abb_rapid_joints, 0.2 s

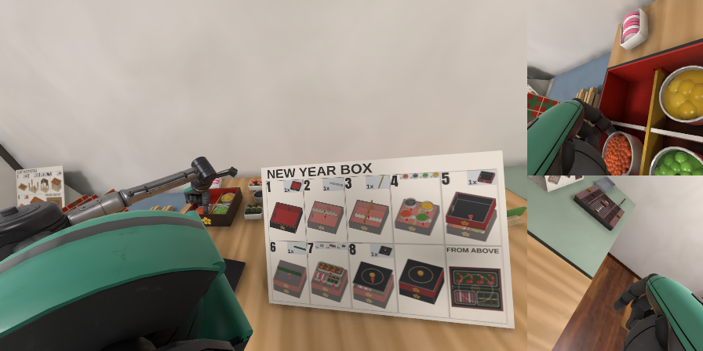R joints 154 28 -106 106 102 -105 110, 450 -96 315, -1 -2 -100, 72 -70 1, 41, tips 15 8 124, 15 85 126, 6 44 74, -10 40 66, -21 39 60. L joints 101 127 -97 114 48 -89 76, 183 677 41, -27 0 -96, 2 -100 -1, 34, tips 15 -14 125, 15 -81 126, 6 -45 63, -10 -43 56, -22 -42 51. Torso joints 186. Base. Head 56 23. Camera 141 77 438, 42 77 -48, 82 -55 -16
T_ROB_R: MoveAbsJ [154.4,28.0,-106.4,105.6,102.4,-105.0,109.8], vmax, fine, tool0;
T_ROB_R: g_MoveTo 40.9;
T_ROB_R: Set_thumb [15.3,8.5,124.5];
T_ROB_R: Set_index [15.2,84.9,125.6];
T_ROB_R: Set_middle [6.4,43.7,73.7];
T_ROB_R: Set_ring [-10.0,40.0,65.9];
T_ROB_R: Set_little [-21.4,39.3,59.6];
T_ROB_L: MoveAbsJ [100.7,127.3,-97.4,114.4,47.5,-89.4,76.2], vmax, fine, tool0;
T_ROB_L: g_MoveTo 33.7;
T_ROB_L: Set_thumb [14.5,-14.0,124.7];
T_ROB_L: Set_index [14.6,-80.8,125.6];
T_ROB_L: Set_middle [6.4,-44.7,62.7];
T_ROB_L: Set_ring [-10.1,-43.3,55.6];
T_ROB_L: Set_little [-22.0,-42.0,51.1];
Set_torso [186.3];
Set_base [0.0,0.0,0.0];
Set_head [56.3,22.8];

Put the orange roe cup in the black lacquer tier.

T_ROB_R: g_MoveTo 40.3;
T_ROB_R: Set_thumb [15.2,8.6,124.5];
T_ROB_R: Set_index [15.2,85.4,125.6];
T_ROB_R: Set_middle [6.4,43.7,73.8];
T_ROB_R: Set_ring [-10.0,40.0,66.0];
T_ROB_R: Set_little [-20.8,39.3,59.1];
T_ROB_L: g_MoveTo 18.6;
T_ROB_L: Set_thumb [15.4,-23.4,123.6];
T_ROB_L: Set_index [15.6,-71.5,124.5];
T_ROB_L: Set_middle [6.4,-44.7,62.6];
T_ROB_L: Set_ring [-10.2,-43.6,55.3];
T_ROB_L: Set_little [-21.4,-41.3,51.3];
